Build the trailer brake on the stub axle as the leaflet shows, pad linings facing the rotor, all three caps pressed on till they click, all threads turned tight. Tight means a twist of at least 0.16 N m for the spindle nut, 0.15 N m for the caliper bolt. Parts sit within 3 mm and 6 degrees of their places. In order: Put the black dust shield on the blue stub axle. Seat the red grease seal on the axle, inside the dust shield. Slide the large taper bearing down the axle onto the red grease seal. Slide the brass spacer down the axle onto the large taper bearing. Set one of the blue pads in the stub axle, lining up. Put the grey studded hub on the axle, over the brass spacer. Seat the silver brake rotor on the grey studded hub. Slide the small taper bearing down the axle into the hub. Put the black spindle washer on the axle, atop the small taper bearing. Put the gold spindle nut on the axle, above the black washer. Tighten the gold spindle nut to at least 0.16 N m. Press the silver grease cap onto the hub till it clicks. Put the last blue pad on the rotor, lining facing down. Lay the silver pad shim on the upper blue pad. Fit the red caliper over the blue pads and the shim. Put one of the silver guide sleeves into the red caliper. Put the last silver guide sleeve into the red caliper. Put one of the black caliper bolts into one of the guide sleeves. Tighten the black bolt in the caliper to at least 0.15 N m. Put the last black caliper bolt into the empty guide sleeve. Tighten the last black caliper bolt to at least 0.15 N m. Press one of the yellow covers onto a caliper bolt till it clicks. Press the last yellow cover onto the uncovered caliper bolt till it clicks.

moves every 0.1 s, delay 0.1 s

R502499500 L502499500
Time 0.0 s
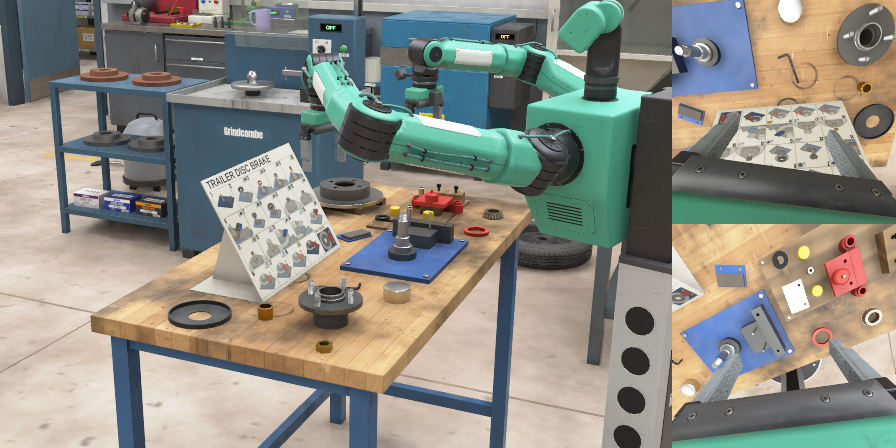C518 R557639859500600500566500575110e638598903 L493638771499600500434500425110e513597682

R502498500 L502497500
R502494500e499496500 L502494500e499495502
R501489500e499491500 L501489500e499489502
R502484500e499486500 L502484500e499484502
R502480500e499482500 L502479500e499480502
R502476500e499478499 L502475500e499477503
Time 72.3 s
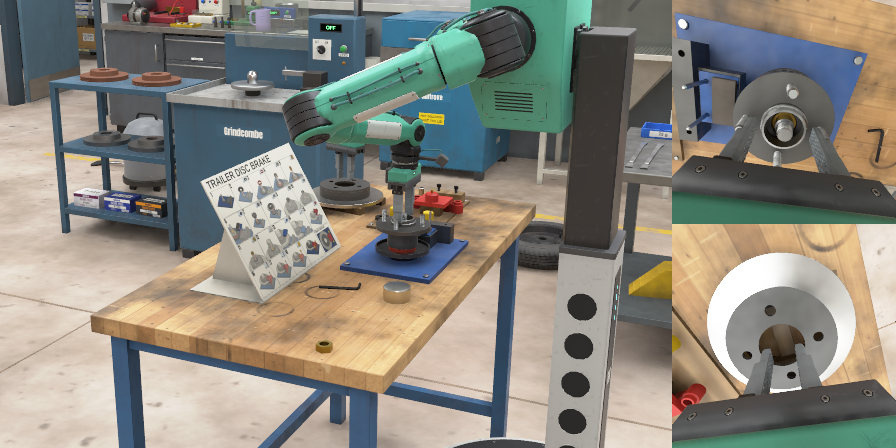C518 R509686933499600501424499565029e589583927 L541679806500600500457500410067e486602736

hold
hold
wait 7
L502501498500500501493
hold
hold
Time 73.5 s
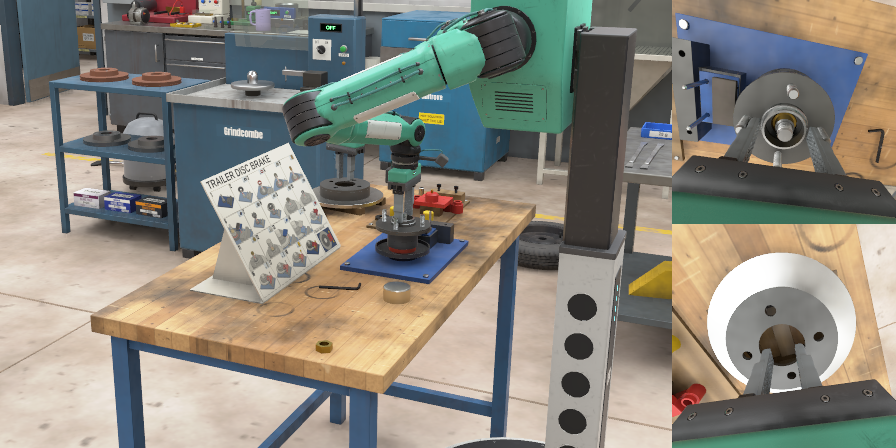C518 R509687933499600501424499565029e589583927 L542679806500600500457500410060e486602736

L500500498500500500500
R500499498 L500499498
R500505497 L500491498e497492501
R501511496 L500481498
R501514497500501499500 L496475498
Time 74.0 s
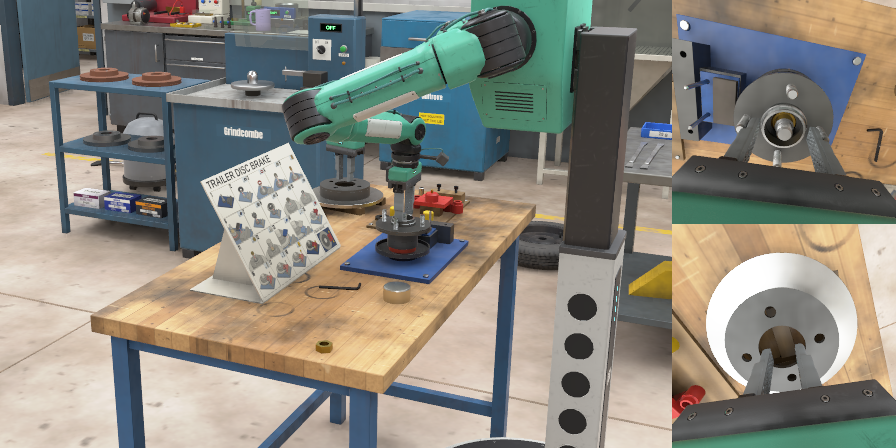C518 R508688932499600501424499565029e588584927 L542677805499600500457500410060e485601736

R501512498 L491475496
R501507497500500500500 L475479493
R501501498500500501533 L459484489
L449490487e492477465
R500497499500500500500 L446494486e494478465
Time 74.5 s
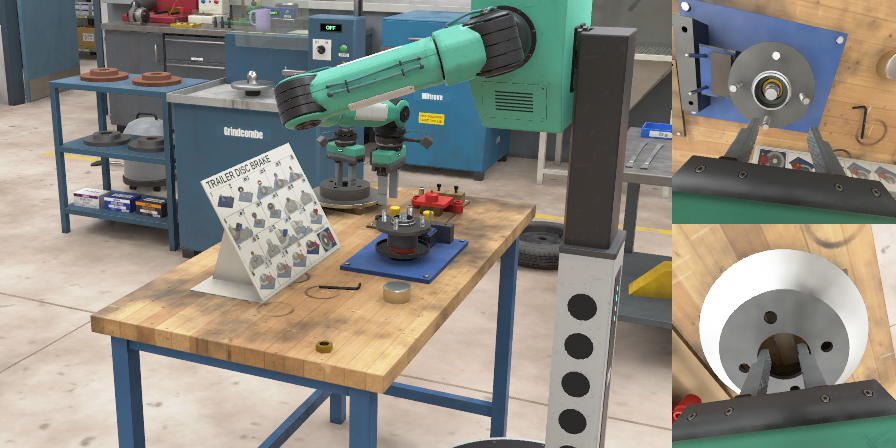C518 R509693932500600501424499565040e587587925 L529666803499600500457500410060e481592729

L446497487501500500500e497482468
L446498487e499485471
L447498487e500488475
L451499488e500489480
L460499490
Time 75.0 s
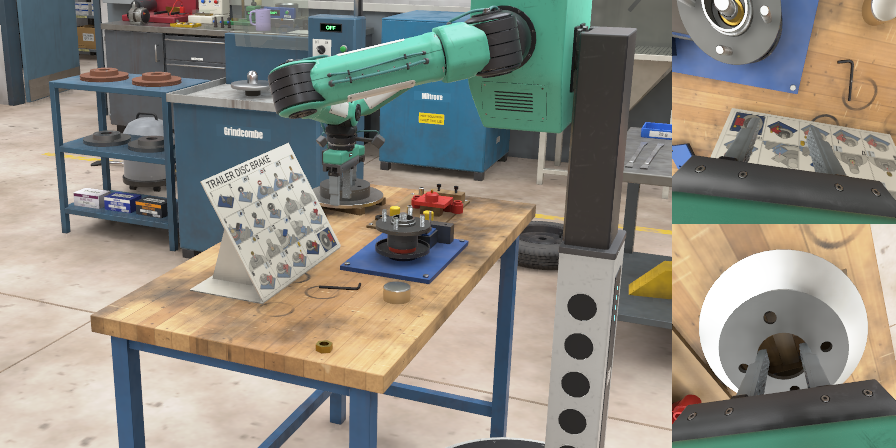C518 R509693932500600501424499565040e587587925 L500665797500600501457500410060e479583712

L471499492
L485499495
hold
hold
hold
hold
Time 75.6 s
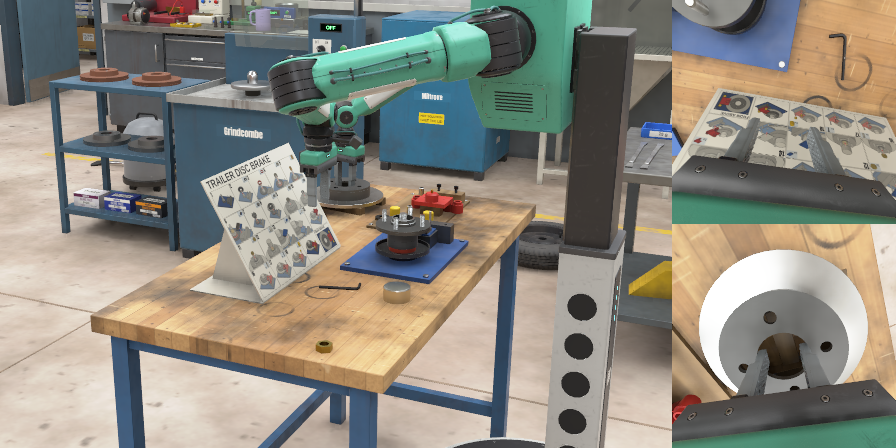C518 R509693932500600501424499565040e587587925 L489665795499600501457500410060e480580707

hold
L501500498
hold
L500500498
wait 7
R501487498
R501478496500501500500
R503467486500505500500
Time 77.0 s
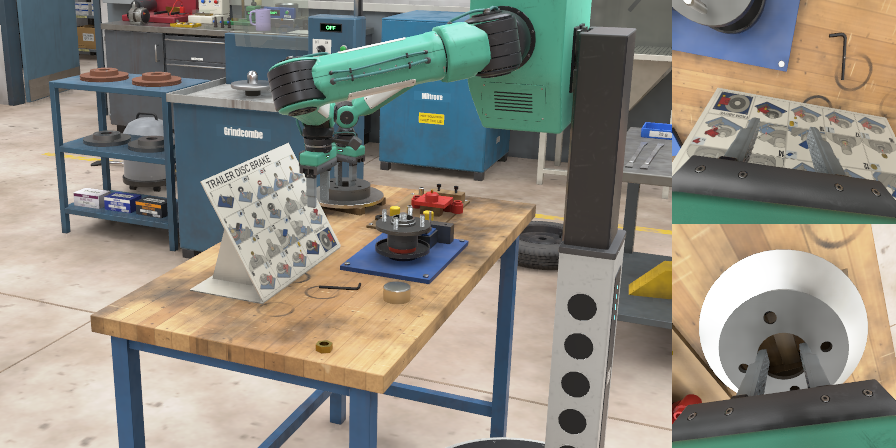C518 R509693932500600501424499565040e587587925 L489666795499600500457500410060e480580707

R506460473500508500500e506476508
R510461461500510500500
R511467455500511500500
R511473455500511500500
R511476455500511500500
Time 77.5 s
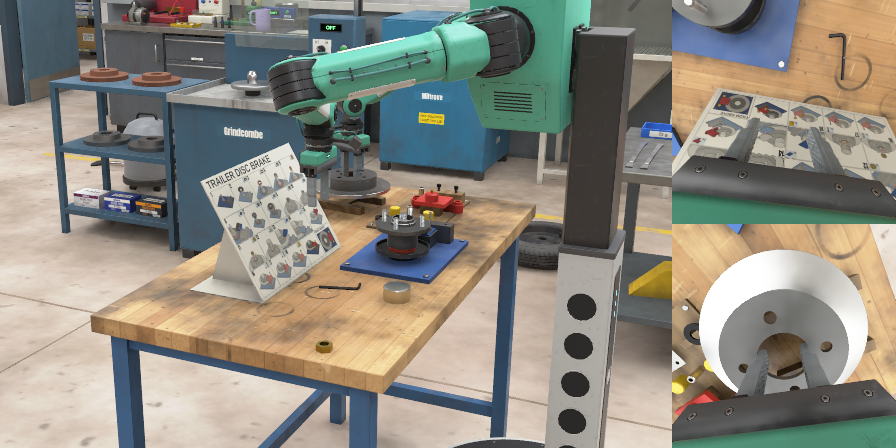C518 R513681916501600501437499578040e592579929 L489665795499600501457500410060e480580707

R511478456499511500500
R512478454499510501500e497491500 L502499498
R513478453500510501500e495492499
R513478453500510500500e493493498
R513479454499511500500e490496496
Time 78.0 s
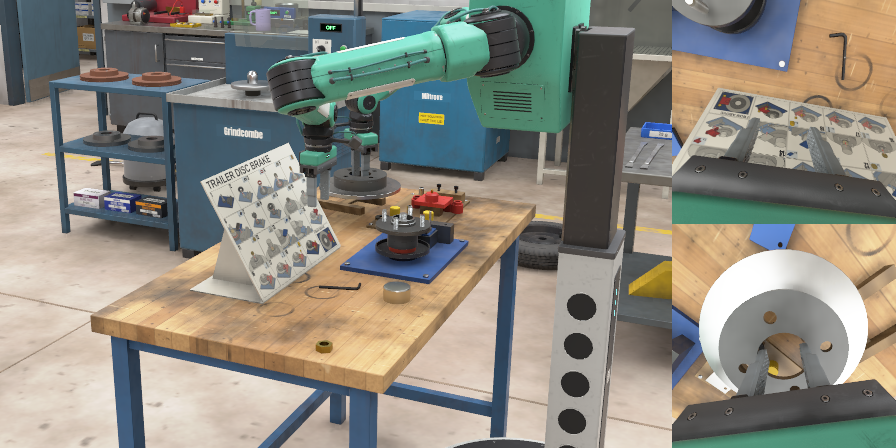C518 R518675893500600502455498589040e592576930 L489665795499600500457500410060e480580707

R512479454499510500500
R512479453500510500500
R513480454500510500500
R513480454499510500500
R514480454499510500500
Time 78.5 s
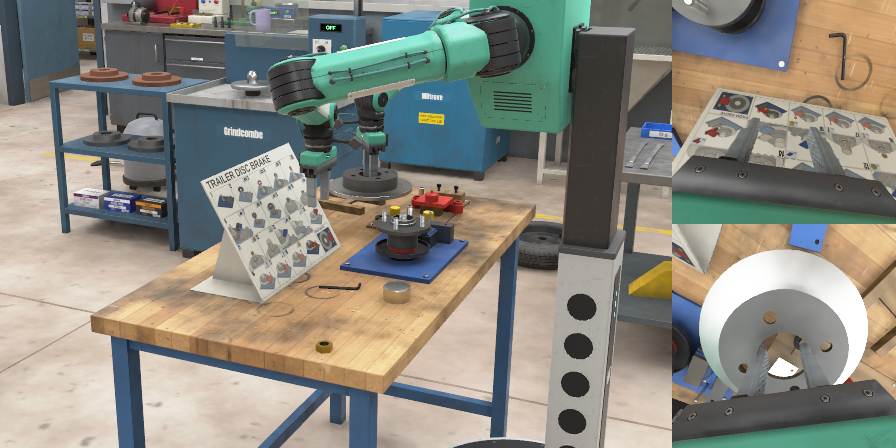C518 R524670870500600502475498597040e586576927 L489666795499600500457500410060e480580707

R514480454500510500500e480500489
R514481454500510499500e478499488
R513480454499510500500e477501485
R513480454499510500500e477500485
R513480455499510500500
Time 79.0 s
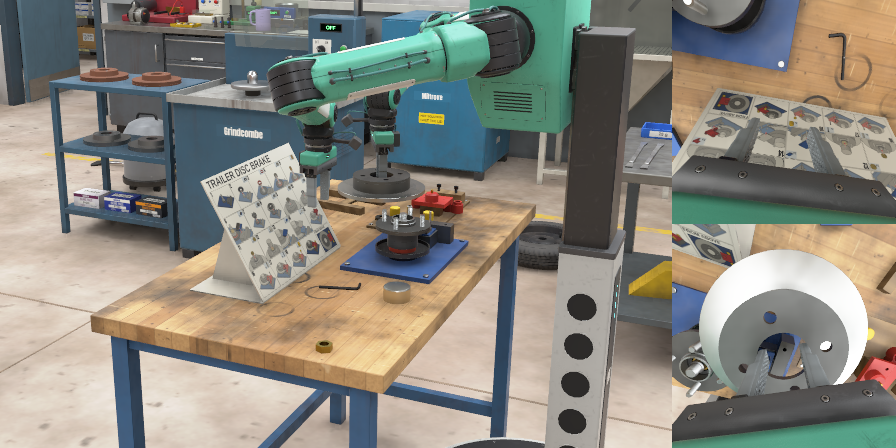C518 R530664847500600501497499600040e576578921 L489666795499600501457500410060e480580707

R513481455500510500500
R514481455500510500500
R514482455500510500500
R514483455499510500500
R513486455499510500500e474506471
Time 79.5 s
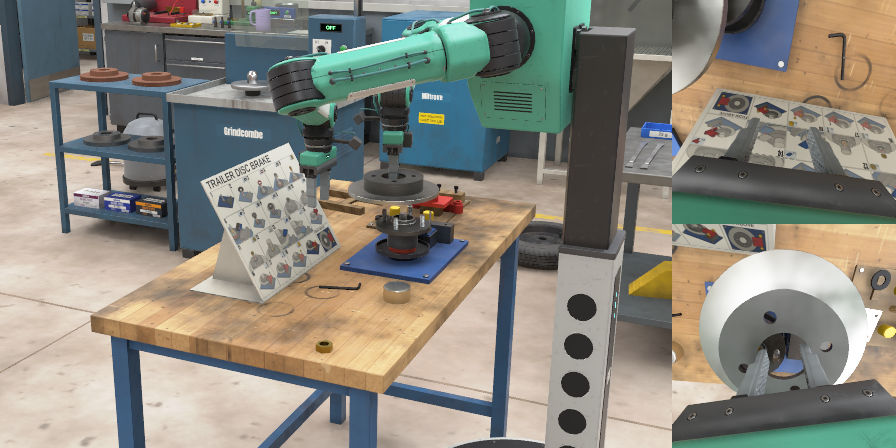C518 R536659823501600502518498598040e563583910 L489666794499600501457500410060e480580707

R513491459499509500500
R511496466500508500500
R507502480500504500500
R504506493
R502502501
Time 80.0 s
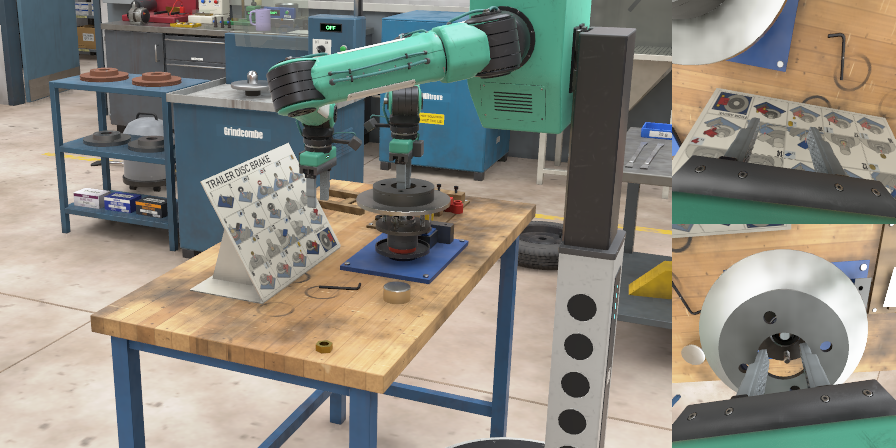C518 R540661806501600501533499595040e552590896 L489666794499600501457500410060e480580707

hold
hold
R502490500500500500500
hold
hold
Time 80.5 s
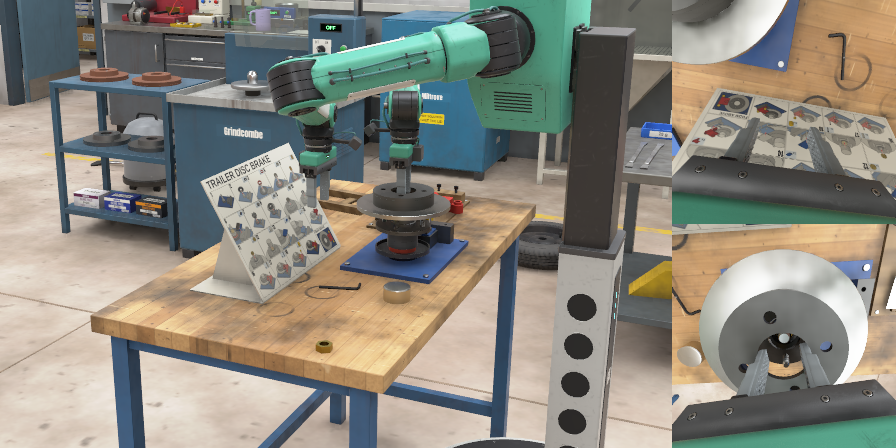C518 R540663807501600501532499595040e553591896 L489666794499600501457500410060e480580707

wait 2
R502496500500501501500
R503502500
R503504500
R502503501500500501500
R501506501
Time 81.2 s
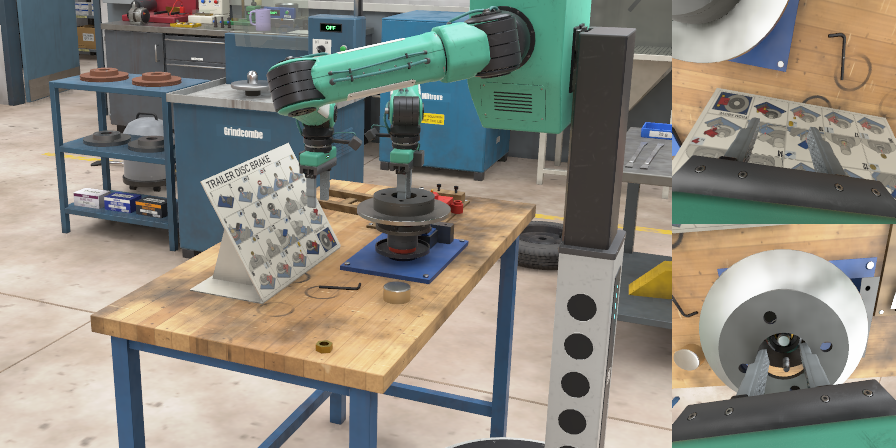C518 R540667807500600501533499595040e553594895 L489666794499600501457500410060e480580707

R502510500e501503500
R502509499
R502505499
R502502500
R502501500
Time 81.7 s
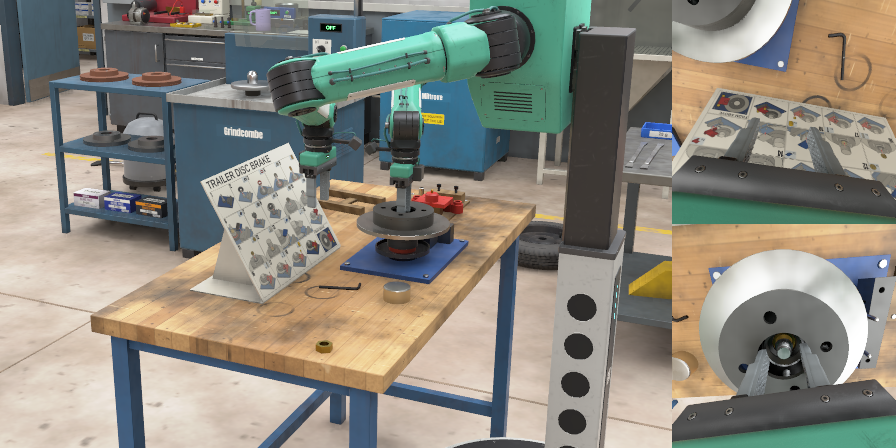C518 R540676807499600501533499595040e555598894 L489666794499600501457500410060e480580707

R502502500
hold
hold
hold
hold
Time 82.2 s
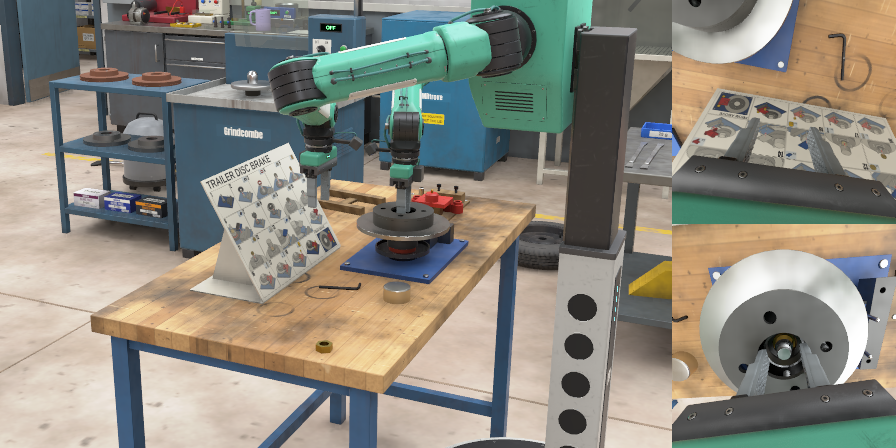C518 R540676807499600501533499595040e555598894 L489666794499600501457500410060e480580707

hold
hold
hold
R502502500500500500490
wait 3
R502497501
